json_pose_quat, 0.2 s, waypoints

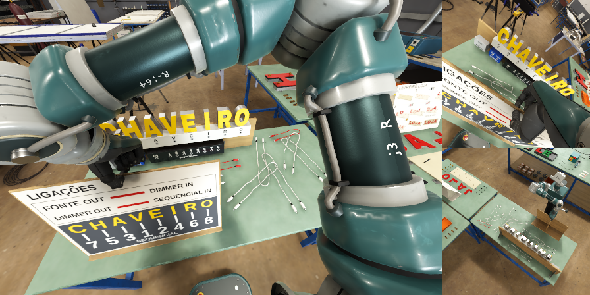R 354 161 376, -18 0 -98, 98 0 -18, 0, tips 17 37 107, 19 52 109, 6 45 63, -10 43 56, -22 42 51. Base. Head -11 46. Camera 134 -15 666, 68 -14 -72, -20 -98 0
{"arm": {"position": [0.354, 0.161, 0.376], "rotation": [0.063, -0.705, -0.704, 0.064], "gripper": 0.000, "thumb": [0.017, 0.037, 0.107], "index": [0.019, 0.052, 0.109], "middle": [0.006, 0.045, 0.063], "ring": [-0.010, 0.043, 0.056], "little": [-0.022, 0.042, 0.051]}, "base": [0.000, 0.000, 0.000], "head": [-0.200, 0.799]}

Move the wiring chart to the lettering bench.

{"arm": {"position": [0.353, 0.160, 0.379], "rotation": [0.064, -0.706, -0.702, 0.065], "thumb": [0.021, 0.057, 0.093], "index": [0.025, 0.031, 0.090], "ring": [-0.011, 0.042, 0.056], "little": [-0.021, 0.041, 0.052]}, "base": [0.002, -0.149, 0.004], "head": [-0.199, 0.799]}
